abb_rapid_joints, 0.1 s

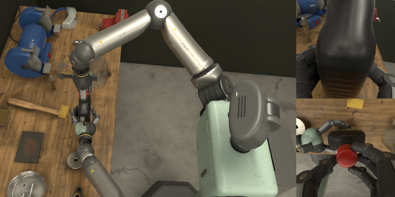R joints 129 38 -137 91 -69 29 -140, 577 -330 252, 0 -1 -100, 10 -99 1, 32, tips 0 -23 145, 23 19 146, 0 27 147, -23 10 144. L joints 59 -5 -96 50 -1 22 151, 580 -328 93, 12 -97 -22, -99 -13 1, 50, tips 0 32 144, 23 -35 147, 0 -35 146, -23 -36 146. Torso joints 855. Camera 424 362 1335, -9 -53 -84, -99 -2 12
T_ROB_R: MoveAbsJ [128.6,38.0,-137.1,91.0,-68.9,28.7,-139.9], vmax, fine, tool0;
T_ROB_R: g_MoveTo 32.2;
T_ROB_R: Set_thumb [0.0,-23.0,144.9];
T_ROB_R: Set_index [23.0,19.3,146.2];
T_ROB_R: Set_middle [0.0,26.8,147.1];
T_ROB_R: Set_ring [-23.0,10.3,143.8];
T_ROB_L: MoveAbsJ [59.2,-5.3,-96.5,49.7,-1.2,22.4,151.4], vmax, fine, tool0;
T_ROB_L: g_MoveTo 49.7;
T_ROB_L: Set_thumb [0.0,32.2,144.3];
T_ROB_L: Set_index [23.0,-34.5,146.7];
T_ROB_L: Set_middle [0.0,-35.3,146.3];
T_ROB_L: Set_ring [-23.0,-35.9,146.4];
Set_torso [855.2];

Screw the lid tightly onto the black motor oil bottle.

T_ROB_R: MoveAbsJ [128.7,38.1,-137.1,91.1,-68.9,28.6,-139.9], vmax, fine, tool0;
T_ROB_R: g_MoveTo 16.6;
T_ROB_R: Set_thumb [0.0,-5.9,139.3];
T_ROB_R: Set_index [23.0,7.8,142.4];
T_ROB_R: Set_middle [0.0,8.5,141.4];
T_ROB_R: Set_ring [-23.0,10.6,144.2];
T_ROB_L: MoveAbsJ [59.2,-5.2,-96.5,49.7,-1.2,22.5,151.4], vmax, fine, tool0;
T_ROB_L: g_MoveTo 34.9;
T_ROB_L: Set_thumb [0.0,4.7,135.5];
T_ROB_L: Set_index [23.0,-17.6,143.7];
T_ROB_L: Set_middle [0.0,-19.3,143.5];
T_ROB_L: Set_ring [-23.0,-22.0,144.4];
